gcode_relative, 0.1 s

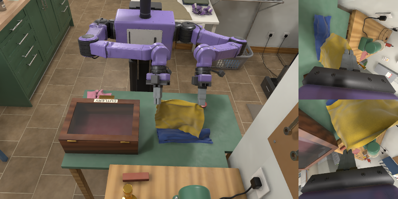R 582 68 250, 67 0 -74, 31 91 28, 2. L 580 263 250, 66 0 -75, 75 0 66, 2. Base. Camera 1200 9 931, -68 2 -73, -1 100 4

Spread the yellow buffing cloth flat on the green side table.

T1 G91 G1 X0.2 Y1.3 Z-9.0 A0.0 B0.8 C-0.1 S4.1
T2 G91 G1 X-0.3 Y1.6 Z-8.7 A0.0 B0.8 C0.2 S3.6
